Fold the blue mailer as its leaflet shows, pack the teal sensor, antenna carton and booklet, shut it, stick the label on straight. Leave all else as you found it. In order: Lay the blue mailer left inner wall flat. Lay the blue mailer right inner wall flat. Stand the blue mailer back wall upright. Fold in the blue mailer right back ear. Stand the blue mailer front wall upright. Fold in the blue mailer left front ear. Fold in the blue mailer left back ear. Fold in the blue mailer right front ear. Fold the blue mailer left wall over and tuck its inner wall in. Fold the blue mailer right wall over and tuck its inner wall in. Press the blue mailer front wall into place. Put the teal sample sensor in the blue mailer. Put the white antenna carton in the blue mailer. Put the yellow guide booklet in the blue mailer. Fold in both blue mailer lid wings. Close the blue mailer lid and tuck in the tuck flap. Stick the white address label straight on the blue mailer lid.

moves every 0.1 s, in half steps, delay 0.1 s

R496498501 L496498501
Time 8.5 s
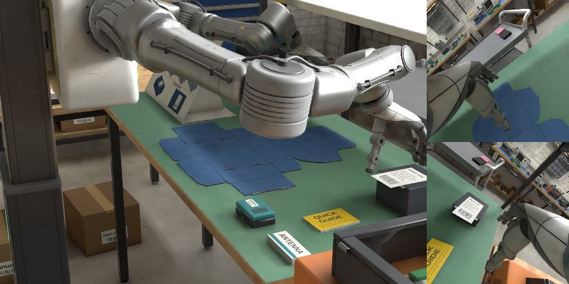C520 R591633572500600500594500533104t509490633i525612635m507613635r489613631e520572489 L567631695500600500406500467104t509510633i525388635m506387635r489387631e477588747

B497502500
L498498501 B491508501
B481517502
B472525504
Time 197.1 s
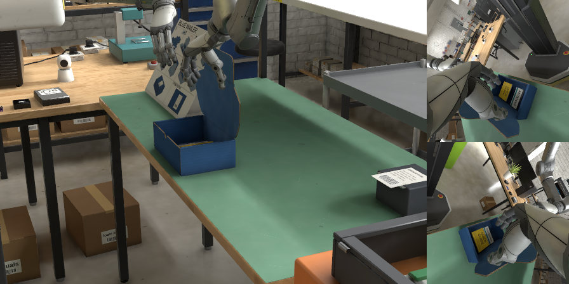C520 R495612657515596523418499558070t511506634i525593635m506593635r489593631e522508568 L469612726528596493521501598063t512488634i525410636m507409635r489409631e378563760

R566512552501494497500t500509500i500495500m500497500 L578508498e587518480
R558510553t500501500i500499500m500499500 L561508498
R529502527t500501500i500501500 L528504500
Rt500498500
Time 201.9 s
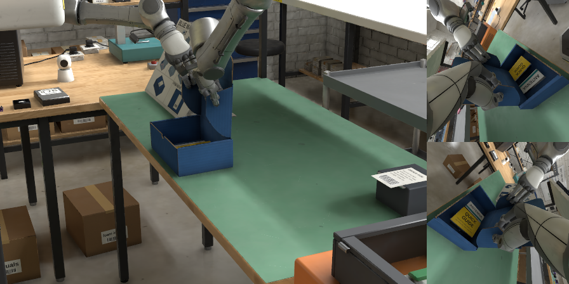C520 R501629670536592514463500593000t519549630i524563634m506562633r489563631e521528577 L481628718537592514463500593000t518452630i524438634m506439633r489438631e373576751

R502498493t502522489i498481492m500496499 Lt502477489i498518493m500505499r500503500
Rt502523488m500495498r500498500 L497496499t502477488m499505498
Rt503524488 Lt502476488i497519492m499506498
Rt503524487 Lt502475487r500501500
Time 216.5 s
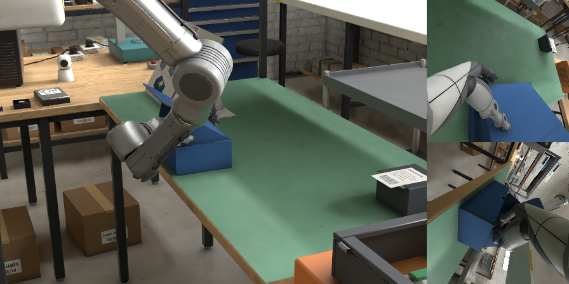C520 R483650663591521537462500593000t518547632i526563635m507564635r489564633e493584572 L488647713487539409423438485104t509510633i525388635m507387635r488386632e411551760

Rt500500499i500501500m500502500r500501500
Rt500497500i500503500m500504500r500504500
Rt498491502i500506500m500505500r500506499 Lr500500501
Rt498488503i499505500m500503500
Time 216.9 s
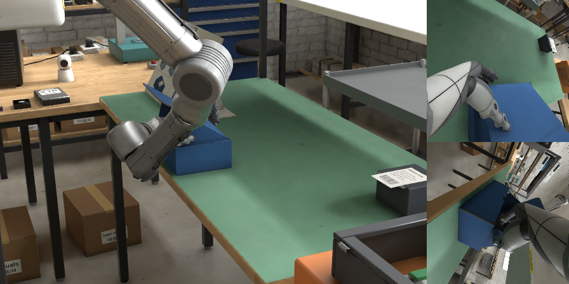C520 R483650663591521537463500593005t518545631i526566635m507567635r489567633e493584572 L488647713487539409423438485104t509510633i525388635m507387635r489387630e411551760

Ri499502500m500501500r500502499 Lt500499500
Rt499494501m500499500
Rt499497501r500499499
hold
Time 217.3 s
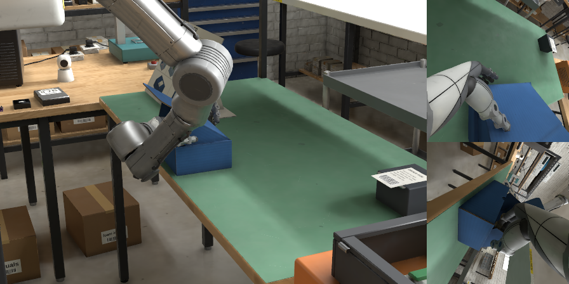C520 R483650663591521537463500593019t516533634i525569635m507569635r489570631e493584572 L488647713487539409423438485104t509511633i525388635m507387635r489386631e411551760

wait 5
Lt500498500
R497496497
Lt500497500
R499498498 Lt500497501
Lt501496501
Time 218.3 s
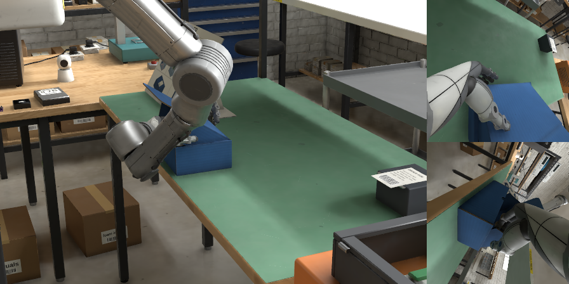C520 R483650663591521537463500593019t516533634i525569635m507568635r489569631e493584572 L488647713487539409423438485104t509510632i525388635m507387635r489386631e411551760

hold
Lr500501500
hold
R489498493t500498500i500502501m500502500r500502500
R467496487500502500500
R448492481500504500500t500497500i500502500m500503500r500502500
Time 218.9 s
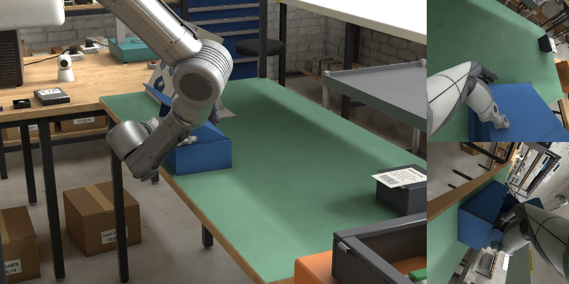C520 R482650662591521536463500593021t516532634i525570635m507569635r489570631e492585571 L488647713487538409423438485104t509508633i525388635m507387635r489387631e411551760

R442488481500504500500t500497500i500502500r500502500
R442486481500504500500e480522497
R445484480500504500500t499496500i500504500m500504500r500504500e482518498
R446482475498504505500t500498500i500502500m500502500r500502500e484514491
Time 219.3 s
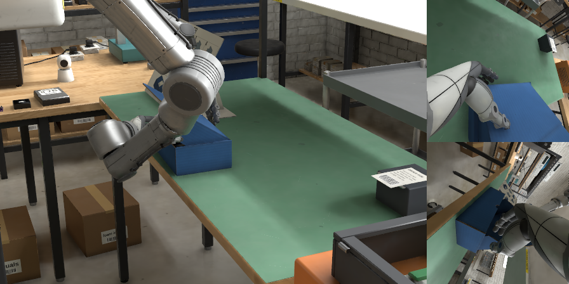C520 R470648659592522534465500594027t515529634i525572636m507572635r489573631e487590570 L488647713487539409423438485104t509507633i525388635m507387635r489387631e411552760

R443478472492504520500t499496500i500504500m500505500r500505500e490508480
R441472473488504530500t500499500i500501500m500501500r500501500e495504476
R440466482487504535500t499496500i500504500m500504500r500504500e497502482
R445460497487504535500t500499500i500501500m500501500r500501500e498500494
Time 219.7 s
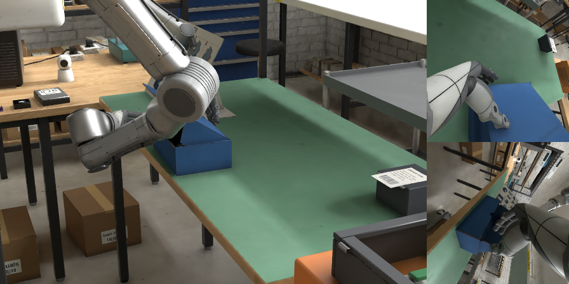C520 R460644654589534530467501595034t514526634i525576636m507576635r488577631e485591566 L488647713487538409423438485104t509507633i525388635m507387635r489387631e411552760

R460456513487502535500t499496500i500504500m500504500r500504500e506496504
R475450524487502535500t499493500i500507500m500507500r500506500e516488513
R485442535487502535500t498490500i500510500m500510500r500509500e522482524
R490436542488500537500t498489500i500511500m500511500r500511500e525476531
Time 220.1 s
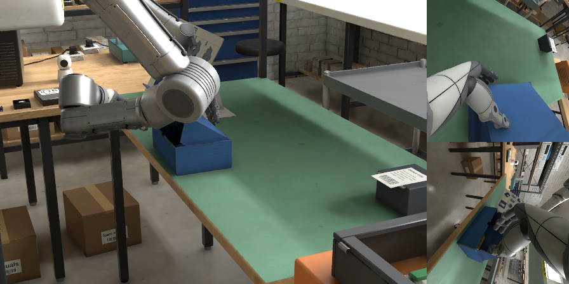C520 R451637656578558524469502595042t514522634i525580636m507580635r488581631e486590567 L488647713487538409423438485103t509507633i525388635m507387635r489387631e411552760

R493434543490500536500t498489500i500511500m500511500r500511500e528474534
R495436543490500536500t498489499i500511500m500511500r500511500e529470536
R496444540487500535500t498489499i500511500m500511500r500511500e529468536
R500454539487500535500t498489500i500511500m500511500r500511500e529466532
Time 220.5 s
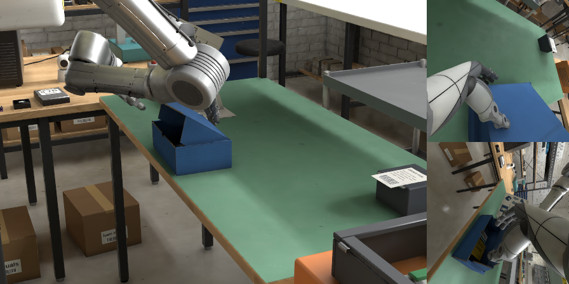C520 R448623666558580517468503595072t511507634i525596636m507596635r488596631e492584576 L488647713487539409423438485103t509507633i525388635m507387635r489387631e411551760

R504464539490500536500t498489500i500511500m500511500r500511500
R513474540490500536500t498489499i499507500m500511500r500511500
R524480540488500537500t499492499i499507499m500508500r500508500
R533484541488500537500r500505500
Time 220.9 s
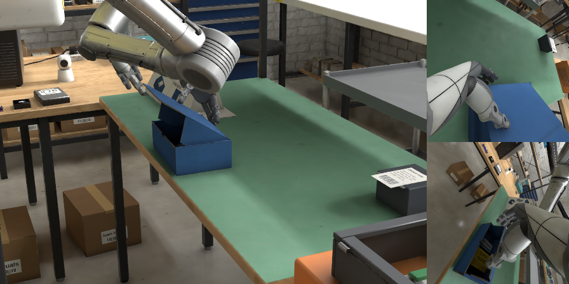C520 R449618673539592510467504594097t509494634i525608636m507608636r488608631e496579580 L488647713487539409423438485103t509507633i525388635m507387635r489387631e411551760

R541486542490500536500
R539490537492500531500
R524494519496502518500
R508498504
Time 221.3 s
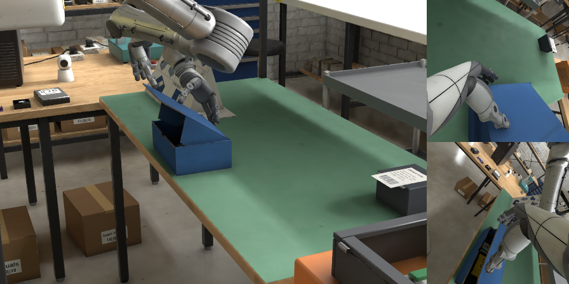C520 R456616682514599501466504594104t509490633i524612635m507612636r488613631e503569583 L488647713487539409423438485103t509507633i525388635m507387635r489387631e411551760

hold
hold
R499498496500500500500
hold
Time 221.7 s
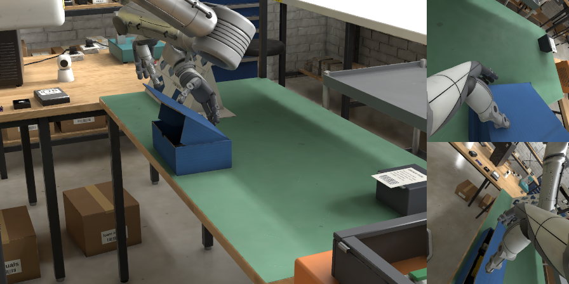C520 R456615682512599501467503594104t509490633i524612635m507612636r488613631e503569583 L488647713487539409423438485103t509507633i525388635m507387635r489387631e411551760

hold
R499500498
hold
hold
hold
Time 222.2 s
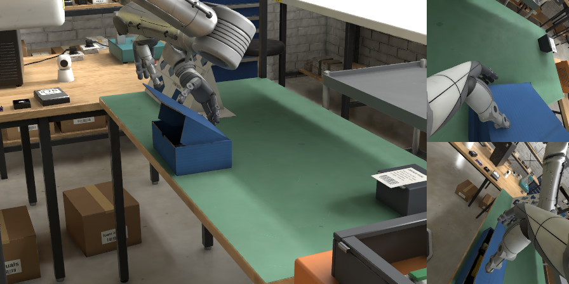C520 R456616682512599501467503594104t509490633i524612635m507612636r488613631e503569583 L488647713487539409423438485103t509507633i525388635m507387635r489387631e411551760

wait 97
R499512498
R501526497
R499528498501500497500
R497522497504500492500
R494518496504500488500
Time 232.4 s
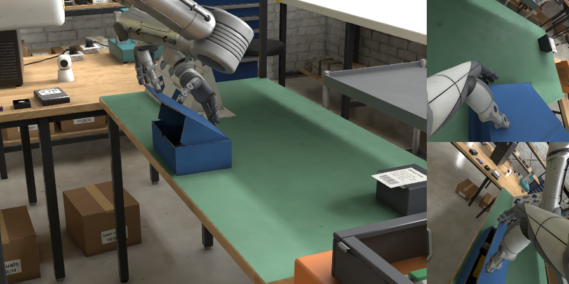C520 R456620683513599501467503594104t509490633i524612635m507612636r488613631e501572582 L488647713487539409423438485103t509507633i525388635m507387635r489387631e411551760

R493518494505500485500
R492518495505500485500 Lt500501500
R489518493506500483500 Lt499503500
R487520494507500478500
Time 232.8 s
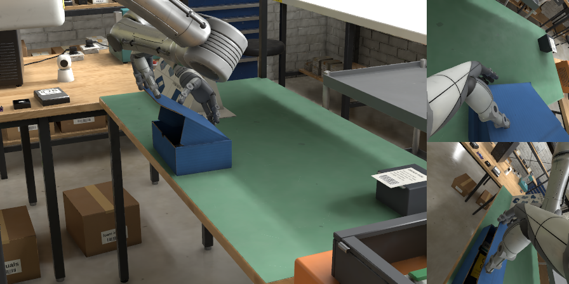C520 R456623682522598504467503594104t509490633i524612635m507613635r488613631e499576581 L488647713487539409423438485103t509506633i525388635m507387635r489387631e411551760

R489522493509500473500 Lt500502500
R489528493511500466500e472530504 Lt500501500
R489530493513500461500e468532506
R492528495512500463500i499500500
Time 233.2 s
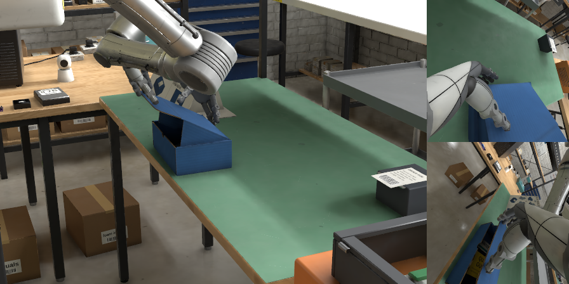C520 R454628682539592511468502595104t509490633i526613635m507613635r488613631e493582581 L488647713487539409423438485104t509510633i525388635m507387635r489386631e411551760

R494524496510500469500i499499500 Lr500501501
R499516496506502481500
R501506497501502491500i498499500 Lr499502501
Rm501500500
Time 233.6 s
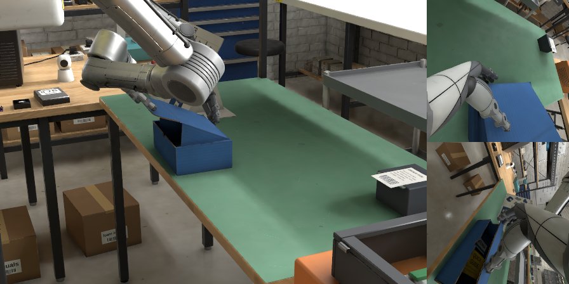C520 R453632681557580518468502595104t509490633i526613634m506613635r488613631e487587581 L488647713487539409423439485104t509510633i525388635m507387635r489385631e411552760

Ri497498500 Lr499503500
R501500497497502503500i497497501
R501496497493502515500i497495502m501500500
R500492496489502528500i497494502 L497498499499502498500
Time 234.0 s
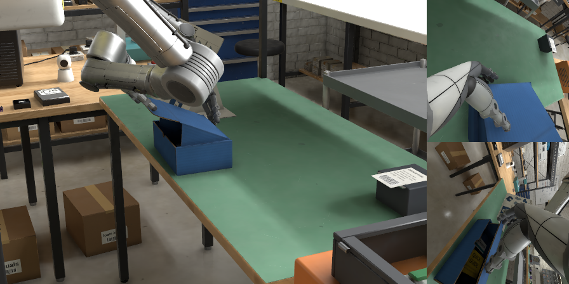C520 R453632681556581517468502595104t509490633i526613634m505613635r488613631e488587581 L488647713487539409423439485104t509510633i525388635m507387635r489386631e411552760

R500490496487502535500i497492502m502500500 L498498507493512492500r499503501
R499492496487502535500m503501500 L498498518485522484500
R497498497489502528500i496494501m504501500e522480500 L495494521482526479500r500500501
R496506495493500522500i496495501 L489490517483526477500r500498500
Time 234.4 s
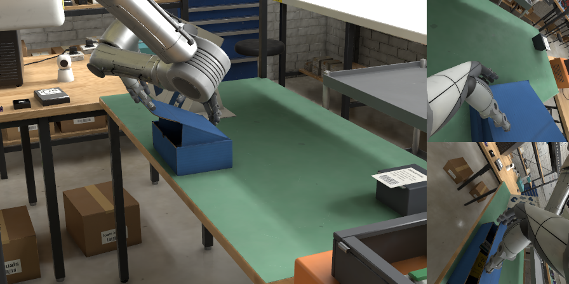C520 R452631681536593509468503595104t509490633i525607636m504612635r488613631e492583581 L488647715480534408417444497104t509510633i525388635m507387635r488389632e410560756

R496516495494500517500i497495501m504501500 L487494511489520476500
R496524495496500512500i498495501 L484504508495512476500
R489536493499500498500m504500500 L485514506499506475500e489538481
R484548491504502483500 L485522501499504475500
